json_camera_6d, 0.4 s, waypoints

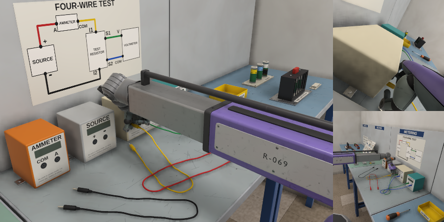R -111 61 1072, -14 85 51, 67 -30 68, 11, tips 15 25 104, 17 70 105, 7 33 78, -8 29 70, -18 31 63. Base. Camera 532, 0 -92 -40
{"arm": {"position": [-0.111, 0.061, 1.072], "rotation": [-0.726, -0.440, 0.528, 0.673, -0.297, 0.677], "gripper": 0.011, "thumb": [0.015, 0.025, 0.104], "index": [0.017, 0.070, 0.105], "middle": [0.007, 0.033, 0.078], "ring": [-0.008, 0.029, 0.070], "little": [-0.018, 0.031, 0.063]}, "base": [0.000, 0.000, 0.000]}

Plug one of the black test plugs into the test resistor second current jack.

{"arm": {"position": [-0.104, 0.049, 1.049], "rotation": [-0.728, -0.439, 0.526, 0.670, -0.298, 0.680], "gripper": 0.018, "thumb": [0.016, 0.022, 0.104], "index": [0.016, 0.074, 0.105], "middle": [0.006, 0.036, 0.086], "ring": [-0.009, 0.032, 0.078], "little": [-0.018, 0.033, 0.071]}, "base": [0.000, 0.000, 0.000]}
